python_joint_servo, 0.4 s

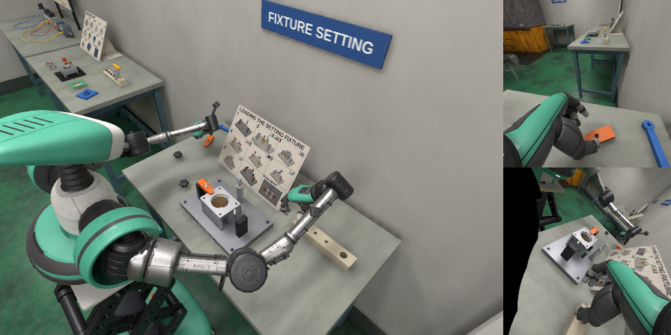R joints 72 46 -34 60 95 -115 -86, 519 -355 192, 0 0 -100, -19 98 0, 44, tips 15 17 124, 24 76 125, 7 77 125, -10 40 66, -21 39 59. L joints 67 21 -50 54 4 -105 145, 655 354 78, 47 28 -84, 51 -86 0, 29, tips 15 -17 124, 15 -78 125, 6 -43 74, -10 -40 66, -21 -39 60. Torso joints 274. Base. Camera 8 -691 963, 50 53 -68, 73 -68 0
right.servo_j([1.250, 0.806, -0.592, 1.040, 1.651, -2.005, -1.506])
right.gripper.move(0.044)
right.move_thumb(0.015, 0.017, 0.124)
right.move_index(0.024, 0.076, 0.125)
right.move_middle(0.007, 0.077, 0.125)
right.move_ring(-0.010, 0.040, 0.066)
right.move_little(-0.021, 0.039, 0.059)
left.servo_j([1.164, 0.364, -0.879, 0.936, 0.078, -1.837, 2.531])
left.gripper.move(0.029)
left.move_thumb(0.015, -0.017, 0.124)
left.move_index(0.015, -0.078, 0.125)
left.move_middle(0.006, -0.043, 0.074)
left.move_ring(-0.010, -0.040, 0.066)
left.move_little(-0.021, -0.039, 0.060)
torso.move(0.274)
base.move(0.000, 0.000, 0.000)

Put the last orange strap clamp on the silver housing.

right.gripper.move(0.045)
right.move_index(0.024, 0.077, 0.125)
right.move_middle(0.006, 0.076, 0.125)
left.servo_j([1.164, 0.312, -0.884, 0.798, 0.060, -1.737, 2.549])
left.gripper.move(0.028)
left.move_ring(-0.010, -0.040, 0.067)
